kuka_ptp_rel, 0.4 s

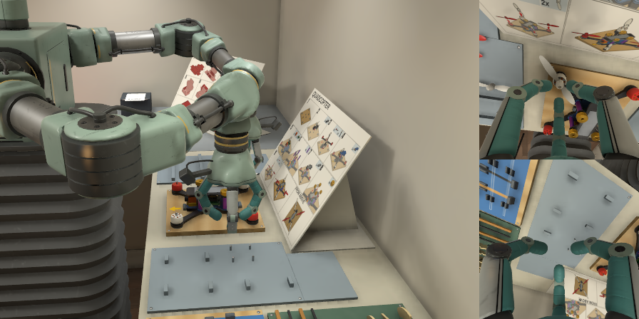R joints 86 57 -84 112 -129 114 111, 453 -298 127, 0 0 -100, 6 100 0, 40, tips 0 -28 133, 24 14 133, -24 14 133. L joints 95 22 -107 90 -112 88 -8, 528 94 72, 0 0 -100, 66 -75 0, 27, tips 0 22 147, 19 -11 147, -18 -11 146. Torso joints 366. Base. Camera 364 -1097 572, 12 92 -37, 99 -12 2

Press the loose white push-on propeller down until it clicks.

L: PTP_REL {A1 0.01, A2 0.01, A3 0.00, A4 0.05, A5 -0.01, A6 0.00, A7 0.04}
L: GRIP(11.3)
L: SET_thumb({thumb_x 0.0, thumb_y -10.2, thumb_z 0.0})
L: SET_index({index_x -8.0, index_y 5.3, index_z 0.1})
L: SET_middle({middle_x 6.4, middle_y 3.8, middle_z 0.8})
